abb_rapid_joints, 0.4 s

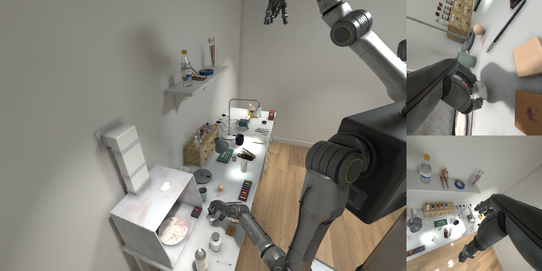R joints 129 10 25 15 -114 24, 682 24 1017, 0 0 -100, 100 0 0, 114, tips 18 -13 147, 25 124 148, 5 125 149, -15 125 145, -33 123 122. L joints -14 15 100 -16 -41 -3, 462 485 45, 14 54 -83, -99 12 -9, 36, tips 18 -28 148, 28 -82 149, 7 -82 149, -12 -49 70, -26 -48 63. Torso joints 916. Camera -192 737 1053, 80 -28 -53, -36 -93 -6
T_ROB_R: MoveAbsJ [129.1,9.8,25.5,14.9,-113.7,24.2], vmax, fine, tool0;
T_ROB_R: g_MoveTo 114.2;
T_ROB_R: Set_thumb [17.7,-12.7,147.0];
T_ROB_R: Set_index [25.1,124.1,148.4];
T_ROB_R: Set_middle [4.7,124.6,149.1];
T_ROB_R: Set_ring [-14.9,125.1,144.7];
T_ROB_R: Set_little [-33.4,123.0,122.4];
T_ROB_L: MoveAbsJ [-13.9,15.4,100.1,-15.8,-41.0,-3.1], vmax, fine, tool0;
T_ROB_L: g_MoveTo 36.5;
T_ROB_L: Set_thumb [17.8,-27.9,147.9];
T_ROB_L: Set_index [27.9,-82.5,149.0];
T_ROB_L: Set_middle [7.4,-81.9,148.8];
T_ROB_L: Set_ring [-12.2,-49.2,69.8];
T_ROB_L: Set_little [-25.9,-48.1,63.4];
Set_torso [916.3];

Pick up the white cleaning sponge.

T_ROB_R: MoveAbsJ [129.1,9.8,25.4,14.9,-113.7,24.2], vmax, fine, tool0;
T_ROB_L: MoveAbsJ [-14.8,22.5,115.6,-6.6,-54.8,-6.3], vmax, fine, tool0;
T_ROB_L: g_MoveTo 21.6;
T_ROB_L: Set_thumb [18.6,-32.5,147.2];
T_ROB_L: Set_index [27.7,-78.9,148.7];
T_ROB_L: Set_middle [7.4,-80.7,148.5];
T_ROB_L: Set_ring [-12.5,-49.5,69.6];
T_ROB_L: Set_little [-25.4,-48.1,63.2];
